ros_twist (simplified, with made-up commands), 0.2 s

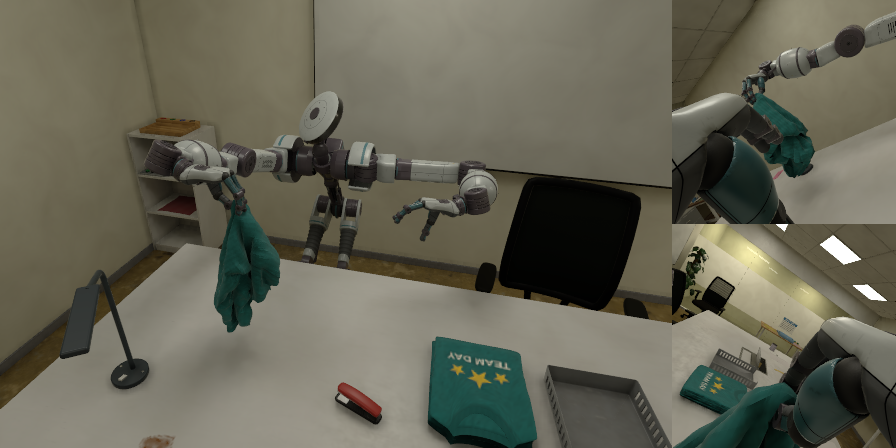R 972 -5 522, 6 53 -85, 11 84 53, 1, tips 24 50 151, 28 72 155, 6 71 155. L 603 473 335, 30 -57 -76, -34 68 -65, 119, tips 22 14 152, 30 -130 154, 6 -130 154. Base. Camera 1899 529 1051, -85 -22 -49, -26 97 1

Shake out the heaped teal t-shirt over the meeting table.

right_twist: {linear: {x: -0.001, y: 0.002, z: -0.002}, angular: {x: 0.00, y: 0.00, z: 0.00}}
right_gripper: {position: 0.000}
right_thumb: {thumb_x: 0.000, thumb_y: 0.000, thumb_z: 0.000}
right_index: {index_x: 0.000, index_y: 0.000, index_z: 0.000}
right_middle: {middle_x: 0.000, middle_y: 0.000, middle_z: 0.000}
left_twist: {linear: {x: 0.000, y: 0.000, z: 0.000}, angular: {x: 0.00, y: 0.00, z: 0.00}}
left_gripper: {position: 0.119}
left_thumb: {thumb_x: 0.000, thumb_y: 0.000, thumb_z: 0.000}
left_index: {index_x: 0.000, index_y: 0.000, index_z: 0.000}
left_middle: {middle_x: 0.000, middle_y: 0.000, middle_z: 0.000}
cmd_vel: {linear: {x: 0.000, y: 0.000}, angular: {z: 0.00}}
